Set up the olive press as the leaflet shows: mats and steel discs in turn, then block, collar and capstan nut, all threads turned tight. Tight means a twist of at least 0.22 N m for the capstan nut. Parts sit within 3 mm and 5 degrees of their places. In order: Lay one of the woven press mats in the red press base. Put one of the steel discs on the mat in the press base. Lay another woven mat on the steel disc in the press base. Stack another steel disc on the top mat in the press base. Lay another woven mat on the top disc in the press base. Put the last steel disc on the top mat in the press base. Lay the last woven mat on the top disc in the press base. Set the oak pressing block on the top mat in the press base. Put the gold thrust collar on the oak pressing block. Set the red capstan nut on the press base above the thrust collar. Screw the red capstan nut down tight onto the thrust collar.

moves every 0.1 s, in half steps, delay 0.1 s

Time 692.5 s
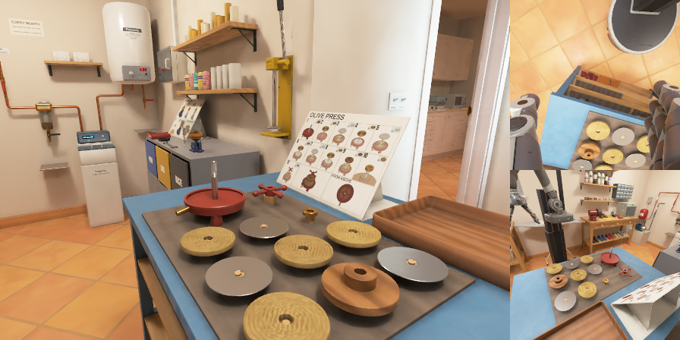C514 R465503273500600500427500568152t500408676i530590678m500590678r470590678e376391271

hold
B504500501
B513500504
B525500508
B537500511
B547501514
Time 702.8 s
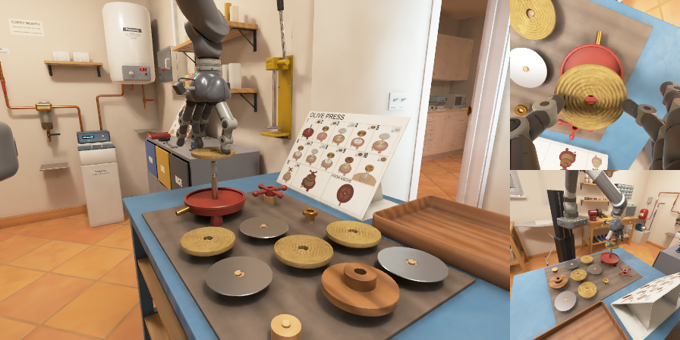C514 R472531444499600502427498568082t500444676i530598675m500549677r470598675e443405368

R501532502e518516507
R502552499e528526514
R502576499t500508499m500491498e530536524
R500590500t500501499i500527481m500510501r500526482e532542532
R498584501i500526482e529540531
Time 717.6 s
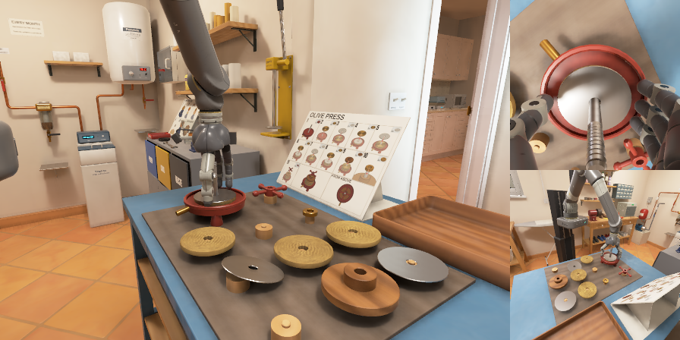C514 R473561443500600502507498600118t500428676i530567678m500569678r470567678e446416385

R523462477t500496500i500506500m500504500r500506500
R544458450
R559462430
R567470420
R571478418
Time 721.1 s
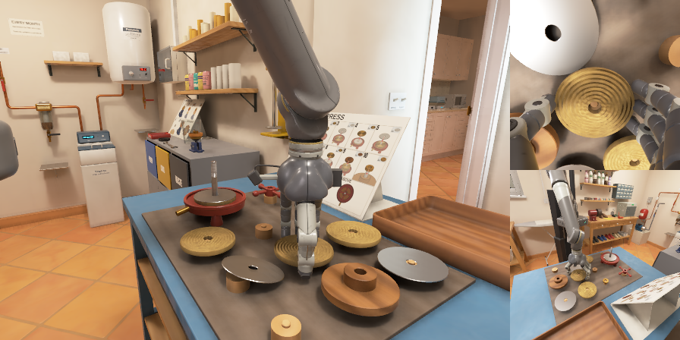C514 R523571382500600502507498600107t500434676i530557678m500564678r470559678e468427347

R497470503
R484448518t500513500r500494500
R468432536i500497500r500495500
R454428555
R444436566
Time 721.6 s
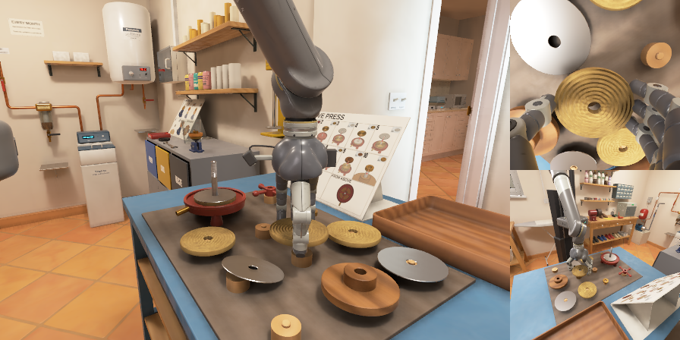C514 R519558387501600502507498600106t500434676i530556678m500563678r470558678e460416350

R438444573
R435450575
R435454577
R434458577
R434458579
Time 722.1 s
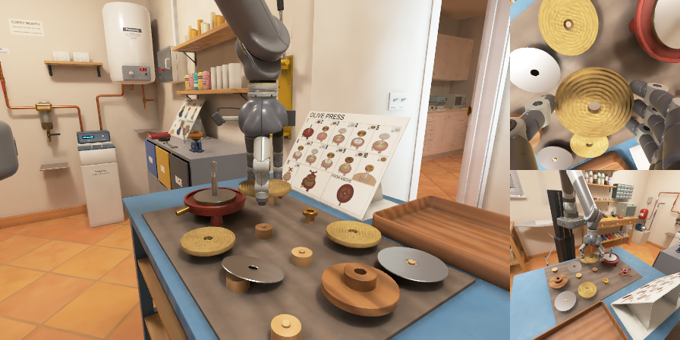C514 R504545406501600502507498600106t500434676i530556678m500563678r470558678e449408357

R434460579e467482525
R433462580
R433468580
R431482581
R433496580
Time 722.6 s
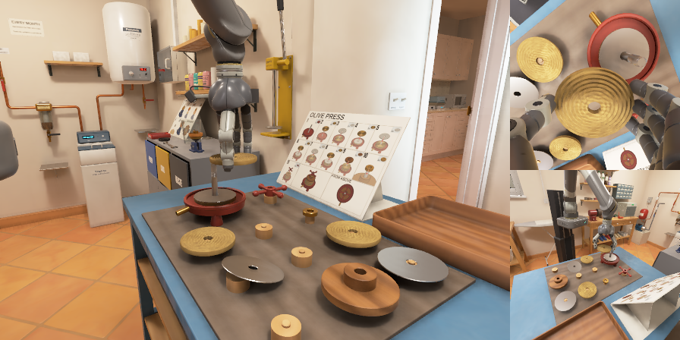C514 R485534428500600502507498600106t500434676i530556678m500563678r470558678e440402366

R445504564
R464504542
R483502521
hold
hold
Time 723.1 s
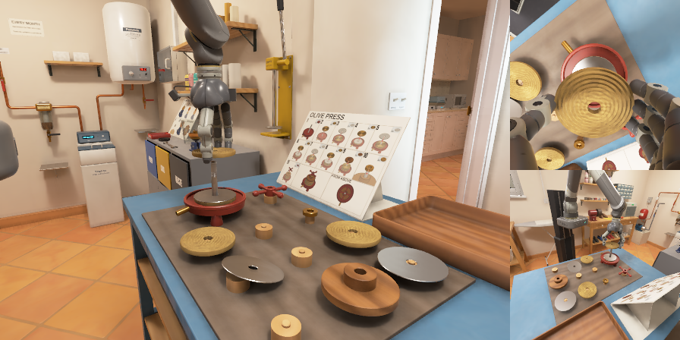C514 R473534443500600501507499600106t500434676i530556678m500563678r470558678e437403374

hold
hold
R497512499
R496524500
R496528500
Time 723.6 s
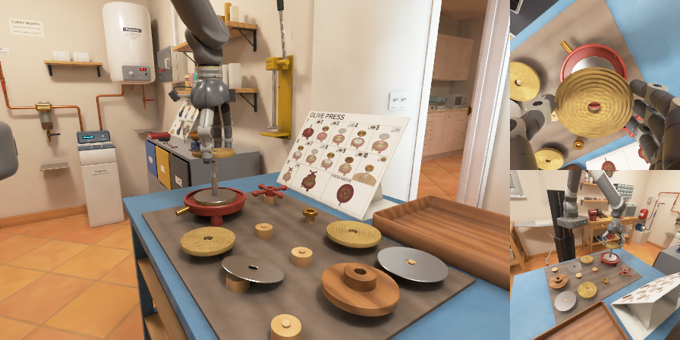C514 R473535443500600502507498600106t500434676i530556678m500563678r470558678e437404374

R497528499
R499542498
R500562500
R500576500
R500580500t500510501i500498500m500490501r500496500
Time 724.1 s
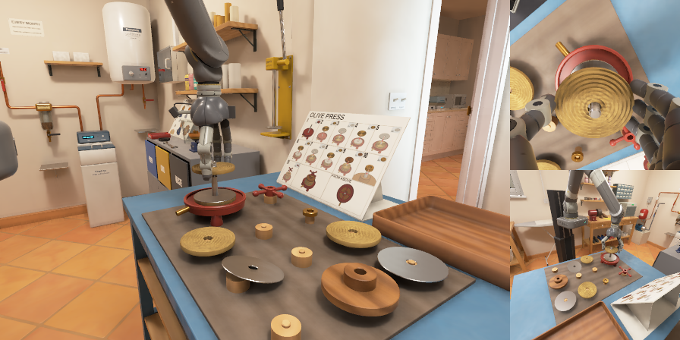C514 R472547443500600502507498600106t500434676i530556678m500563678r470558678e442408378

R500562500t500503500i500499500m500497500r500499500
R500538500t500499500i500501500m500501500r500501500
R499516498t500498500i500502500m500502500r500502500
Rt500497500i500504500m500503500r500504500
Rt500496500i500505500m500504500r500505500
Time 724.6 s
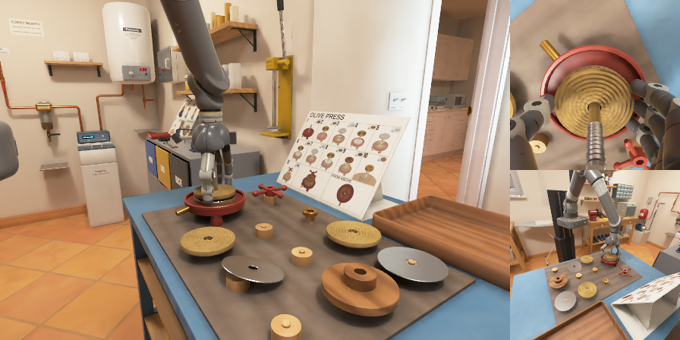C514 R472561443500600502507498600110t500432676i530557678m500565678r470559678e447416384

Rt500495500i500511500m500506500r500509500
Rt500498500i500509500m500503500r500507500
R502494499m500500501
R507480497t500501500m500499500e502492484
R520468487t500497500i500505500m500503500r500505500
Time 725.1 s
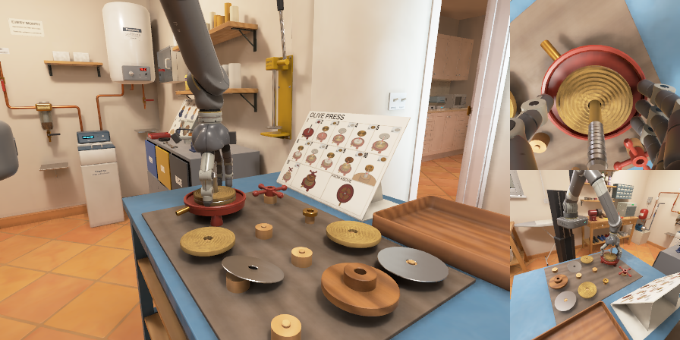C514 R473560443500600502506498600118t500429676i530568678m500570678r470568678e447415383

R550468465t500495500i500505500m500504500r500505500
R573476448500502500500t500496500
R585490440500504500500
R584500439500506500500
R585504440500510500500i500501500
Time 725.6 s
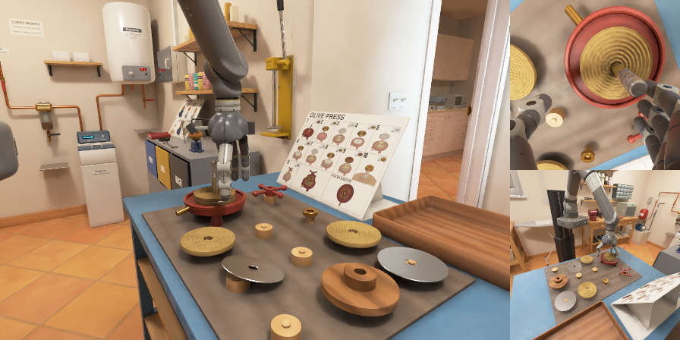C514 R490554430500600502508498600125t500425676i530573678m500573678r470573678e452414372

R585504440500512500500
R586504438500512500500
R586502438500512500500
R585502440500514500500
R585502440500514500500
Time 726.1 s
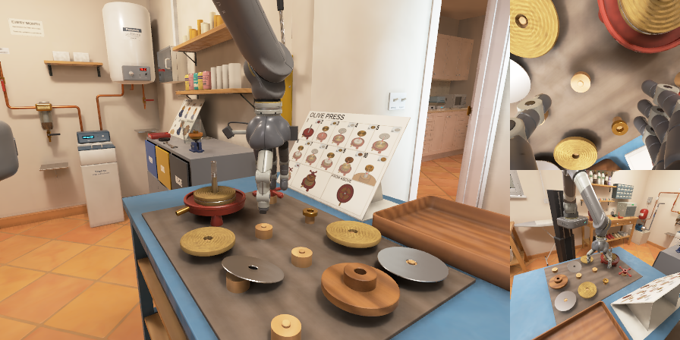C514 R511555415500600502518498598125t500425676i530573678m500573678r470573678e458418364

R587504440499514498500e532530468
R587504440499514498500
R585504440500514500500
R585504440500514500500
R585504440499512498500
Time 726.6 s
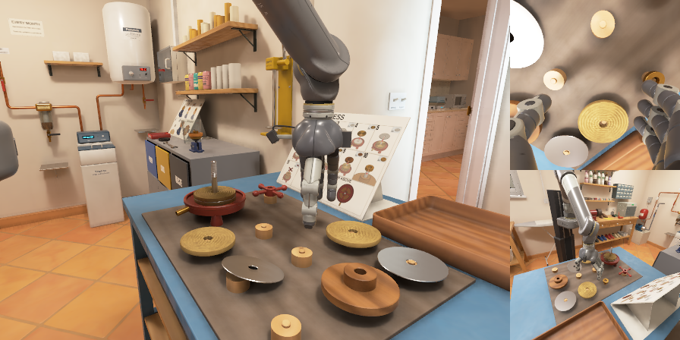C514 R534556398500600502531498595125t500425676i530573678m500573678r470573678e467427356

R586504438499512498500
R585506440499510498500
R585510440501508497500
R585514440
R576518445500502500500
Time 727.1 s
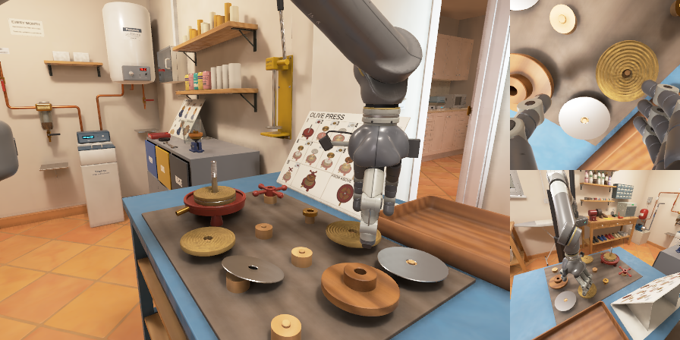C514 R558557381500600502541498591125t500425676i530573678m500573678r470573678e476441350

R555522461
R532520479
R514510492
hold
hold
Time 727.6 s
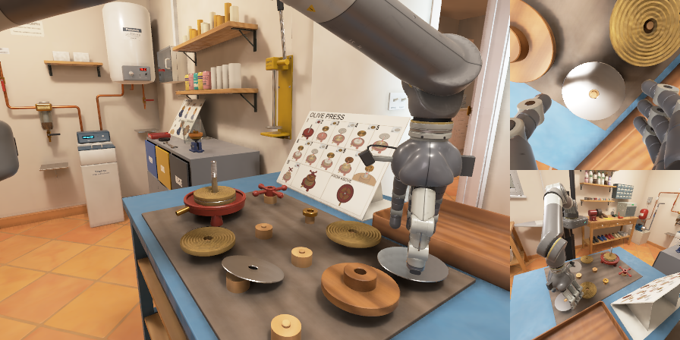C514 R571562371500600502542498591125t500425676i530573678m500573678r470573678e481456349

R500518500
R500538500
R500546500
R501538502t500505500i500497500m500496500r500497500
R498524501499502498500t500512500i500489500m500488500r500489500
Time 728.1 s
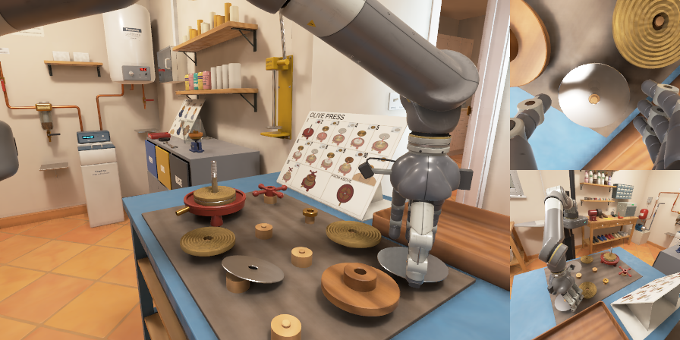C514 R571569371500600502542498591125t500425676i530573678m500573678r470573678e482460349

R500508500
Rt500509500i500489500m500488500r500489500
Rt500495500i500501500m500499500r500501500
Rt500497501i500502500m500498500r500502500
Rt500500501i500502500r500502500
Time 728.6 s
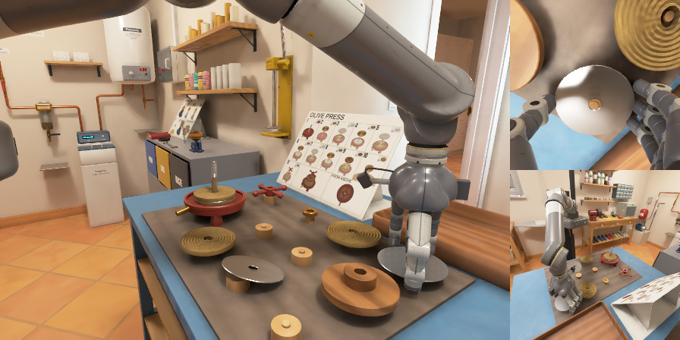C514 R571572371501600501542498591110t500431676i530563679m500564678r470562678e483462350

Rt500505501i500497500m500495501r500497500
Rt500506500i500496500m500494500r500496500
Rt500506500r500496500
Ri500498500m500494500
R500498500i500498500m500493500r500498500
R498486501
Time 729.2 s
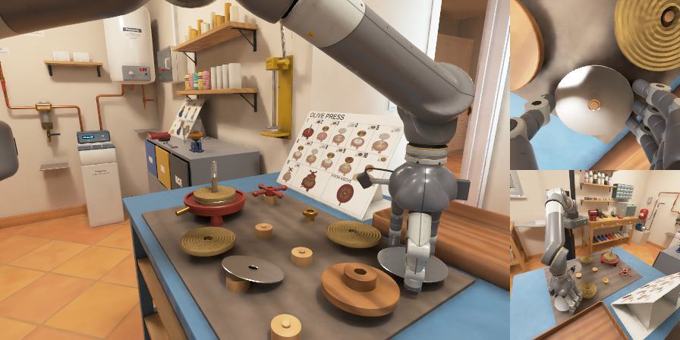C514 R571572371501600501542498591108t500432676i530560678m500564678r470559678e483462350

R495472504
R475452518
R452438534e475416498
R431440548e468408501
R419454555
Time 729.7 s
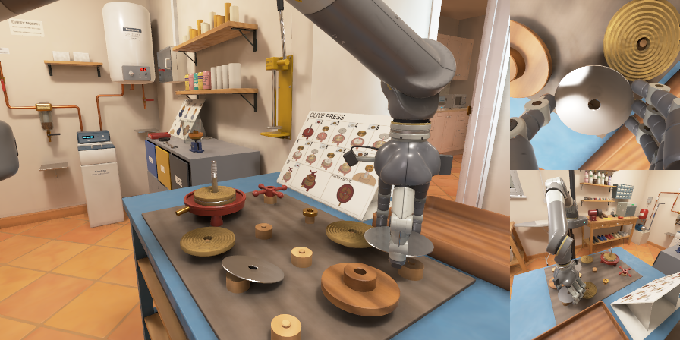C514 R561560378502600501542498591108t500432676i530559678m500563678r470559678e477445349

R414464562
R412468563
R412472563
R412474563
R412476563
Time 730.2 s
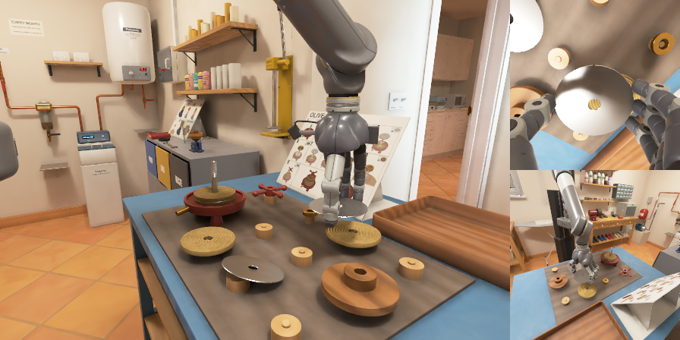C514 R540552394502600501542498591108t500432676i530559678m500563678r470559678e468428354

R412476563
R410476564
R410478564
R412478563e463466521
R411478561
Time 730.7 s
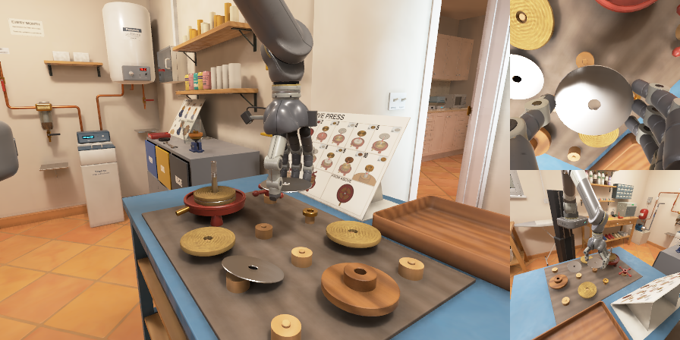C514 R515546412501600501543498590108t500432676i530559678m500563678r470559678e456415363

R411478561
R410478564
R410476564
R412476563
R412478563
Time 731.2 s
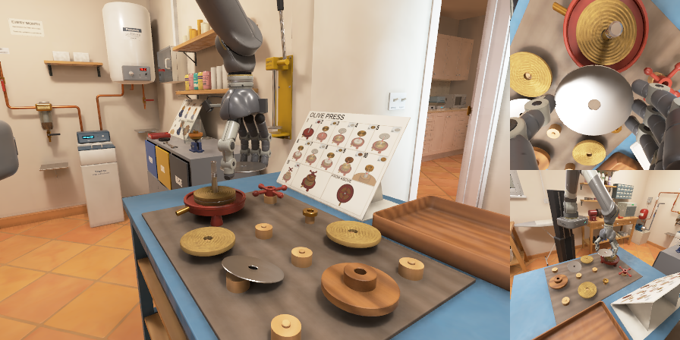C514 R491540430501600501543498590108t500432676i530559678m500563678r470559678e444407370

R415480560
R433482547501498502500
R455486531
R478494514
hold
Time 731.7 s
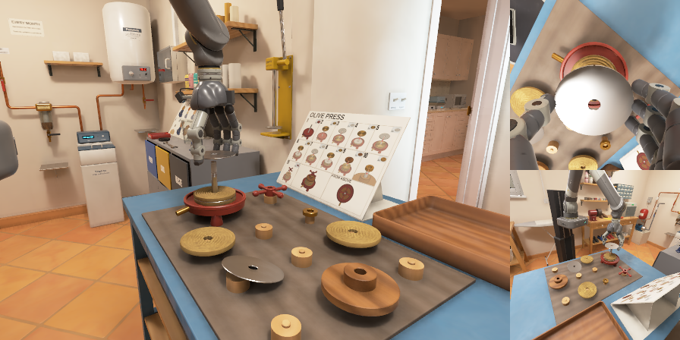C514 R473535443501600502542498591108t500432676i530559678m500563678r470559678e435403376

hold
hold
hold
R500512500
R502524499
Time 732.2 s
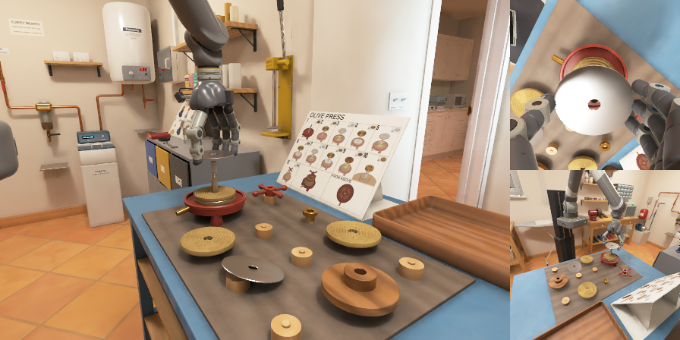C514 R473536443501600502542498591108t500432676i530559678m500563678r470559678e436403376

R502526499
R500526500
R500540500
R500558500
R500572500e528536525
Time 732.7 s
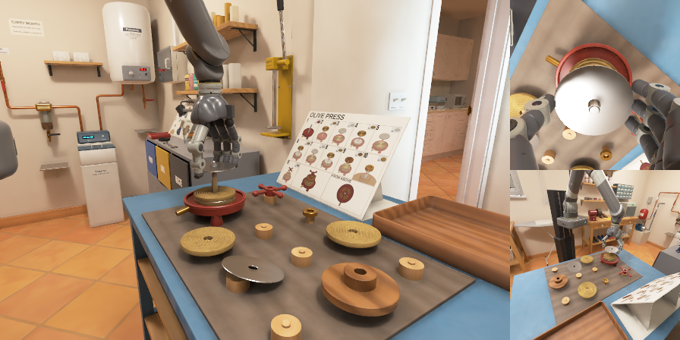C514 R473546443500600502542498591108t500432676i530559678m500563678r470559678e439407379

R500574500t500504500m500495500e529538526
R499556498t500501500m500498500e520530522
R498532501t500499500i500501500m500501500r500501500e510516513
R497514499t500498500i500503500m500502500r500503500e505506507
Rt500496500i500504500m500503500r500504500e501500502
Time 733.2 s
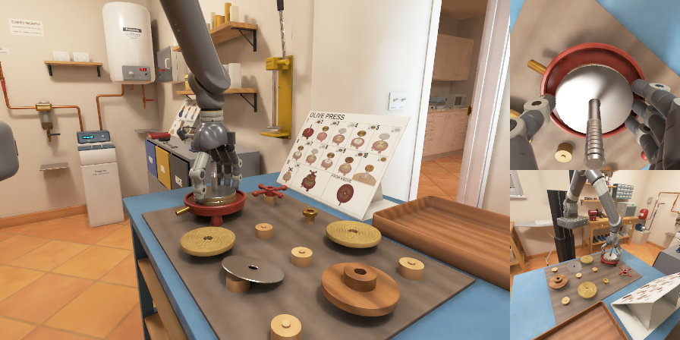C514 R473561443500600501542499591110t500431676i530559678m500565678r470559678e445415385

Rt500495500i500505500m500504500r500505500
R500500500t500498500i500507500m500504500r500507500
Rm500502501r500506500
R500494500t500499499i500506499m500503500r500506499
R502476499t500496499i500507499m500504500r500507499
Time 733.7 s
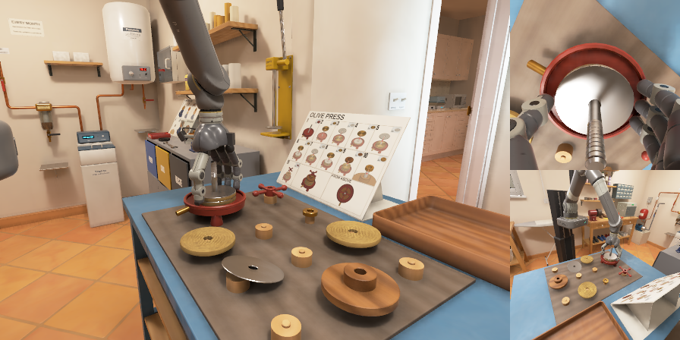C514 R473561443501600502542498591117t500429676i530567679m500569678r470567679e445415386

R501452493m500504500r500506500
R501426482r500504500
R503410466t500498500i500501500
R504414446500498500500
R505430428498496501500
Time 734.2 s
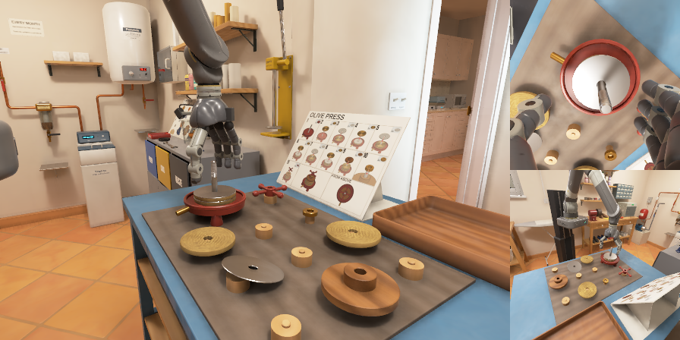C514 R474543437501600502542497591125t500425675i530573678m500573678r470573678e439406377

R507452412498494501500
R507478403499494503500
R508510400499494503500
R508538405498494501500
R507560416498494501500
